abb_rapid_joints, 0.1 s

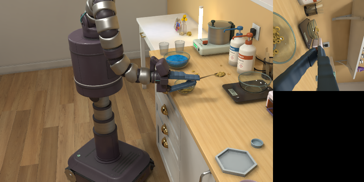R joints 28 23 12 27 98 26 -90, 679 -58 106, 85 52 -8, 8 2 100, 3. Torso joints 275. Camera 1255 -1300 831, -52 69 -50, 82 57 -5
MoveAbsJ [27.7,23.0,12.1,27.5,98.2,25.7,-90.4], vmax, fine, tool0;
g_MoveTo 3.4;
Set_torso [275.5];

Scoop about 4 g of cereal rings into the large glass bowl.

MoveAbsJ [20.8,22.5,14.5,27.5,103.5,24.6,-91.7], vmax, fine, tool0;
g_MoveTo 0.0;
